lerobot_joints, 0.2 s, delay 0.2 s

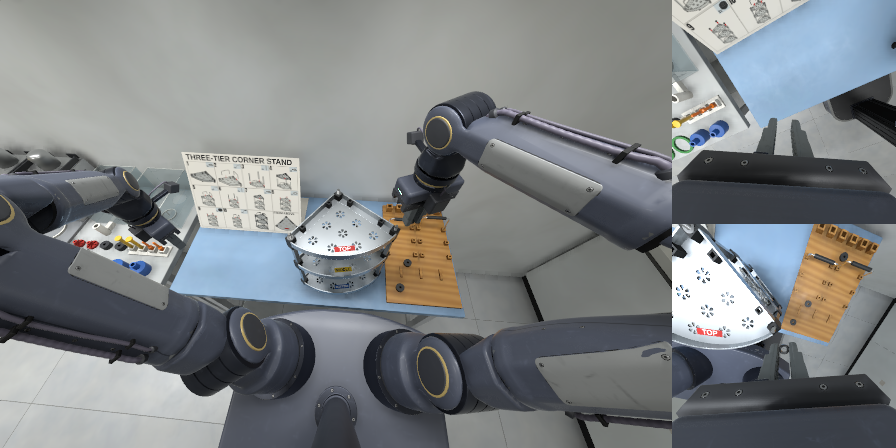R joints -6 4 25 106 -19 81 13, 335 -137 382, 0 0 -100, 38 -92 0, 14. L joints 30 8 -12 107 -17 53 -64, 309 476 231, 0 0 -100, -50 -86 0, 20. Torso joints 524. Base. Camera 42 7 785, 55 4 -83, 8 -100 0
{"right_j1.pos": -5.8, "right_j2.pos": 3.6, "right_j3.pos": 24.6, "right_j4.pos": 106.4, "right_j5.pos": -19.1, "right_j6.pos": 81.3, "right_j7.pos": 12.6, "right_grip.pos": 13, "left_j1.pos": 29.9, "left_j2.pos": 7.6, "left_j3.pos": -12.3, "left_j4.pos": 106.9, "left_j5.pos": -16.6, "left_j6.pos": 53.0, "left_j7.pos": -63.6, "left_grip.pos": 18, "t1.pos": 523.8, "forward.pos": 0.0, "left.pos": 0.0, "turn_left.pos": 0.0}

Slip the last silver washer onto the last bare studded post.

{"right_j1.pos": -7.9, "right_j2.pos": 8.0, "right_j3.pos": 25.4, "right_j4.pos": 106.3, "right_j5.pos": -20.7, "right_j6.pos": 78.8, "right_j7.pos": 19.5, "right_grip.pos": 0, "left_j1.pos": 29.9, "left_j2.pos": 7.6, "left_j3.pos": -12.3, "left_j4.pos": 106.9, "left_j5.pos": -16.6, "left_j6.pos": 53.0, "left_j7.pos": -63.7, "left_grip.pos": 18, "t1.pos": 523.9, "forward.pos": 0.0, "left.pos": -0.1, "turn_left.pos": 0.0}
